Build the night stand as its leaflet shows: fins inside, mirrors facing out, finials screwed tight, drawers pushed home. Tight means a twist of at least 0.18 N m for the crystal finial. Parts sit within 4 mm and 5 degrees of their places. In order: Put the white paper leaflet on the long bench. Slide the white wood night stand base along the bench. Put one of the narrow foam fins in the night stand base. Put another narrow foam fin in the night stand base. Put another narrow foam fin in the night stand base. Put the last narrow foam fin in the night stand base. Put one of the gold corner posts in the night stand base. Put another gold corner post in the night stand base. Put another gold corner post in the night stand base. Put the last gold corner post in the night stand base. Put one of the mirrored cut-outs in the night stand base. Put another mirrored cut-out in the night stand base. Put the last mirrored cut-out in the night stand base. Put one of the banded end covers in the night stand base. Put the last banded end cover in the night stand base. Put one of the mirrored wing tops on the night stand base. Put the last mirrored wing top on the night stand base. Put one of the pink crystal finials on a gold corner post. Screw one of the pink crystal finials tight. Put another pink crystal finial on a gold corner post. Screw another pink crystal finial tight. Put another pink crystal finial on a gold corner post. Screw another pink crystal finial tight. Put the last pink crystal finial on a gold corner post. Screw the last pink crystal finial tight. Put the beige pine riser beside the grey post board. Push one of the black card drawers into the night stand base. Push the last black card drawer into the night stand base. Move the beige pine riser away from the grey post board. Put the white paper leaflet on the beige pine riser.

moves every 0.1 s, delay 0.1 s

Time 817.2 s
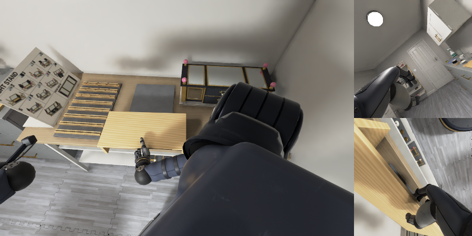C555 R457683341468500595500600500025t515527624i524567625m506566625r490540566l479539559e540629305 L345617286426567506566575494030t515476625i524431626m506431625r490460566l479461560e387562214 E443555

Rt500504500i500496500m500495500
Rt500504500i500496500m500495500
Rt500504500i500496500m500495500
Rt500504500i500496500m500495500
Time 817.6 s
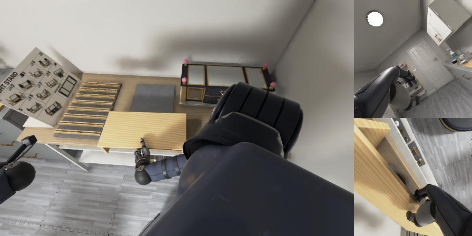C555 R457683341468500595500600500014t515532624i524562625m506559626r490540566l479539559e540629305 L345617286426567506566575494030t515476625i524431626m506431625r490460566l479461560e387562214 E443555

Rt500504500i500496500m500494500
Rt500504500i500496500m500499499
Rt500499500i500495500m500500499
Ri500497500
